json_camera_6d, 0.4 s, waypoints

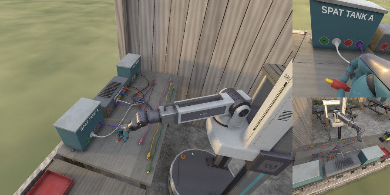R -160 269 957, -22 94 28, -73 -35 58, 0, tips 17 36 104, 20 60 103, 7 31 73, -8 28 67, -16 30 58. Base. Camera 902, 2 -78 -62
{"arm": {"position": [-0.160, 0.269, 0.957], "rotation": [-0.642, 0.073, -0.763, -0.734, -0.346, 0.584], "gripper": 0.000, "thumb": [0.017, 0.036, 0.104], "index": [0.020, 0.060, 0.103], "middle": [0.007, 0.031, 0.073], "ring": [-0.008, 0.028, 0.067], "little": [-0.016, 0.030, 0.058]}, "base": [0.000, 0.000, 0.000]}

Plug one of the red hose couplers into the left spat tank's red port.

{"arm": {"position": [-0.221, 0.226, 0.985], "rotation": [-0.879, -0.161, -0.449, -0.326, -0.485, 0.811], "gripper": 0.000, "thumb": [0.021, 0.058, 0.088], "index": [0.024, 0.039, 0.086], "middle": [0.007, 0.033, 0.070], "ring": [-0.008, 0.028, 0.063], "little": [-0.016, 0.031, 0.057]}, "base": [0.000, 0.000, 0.000]}
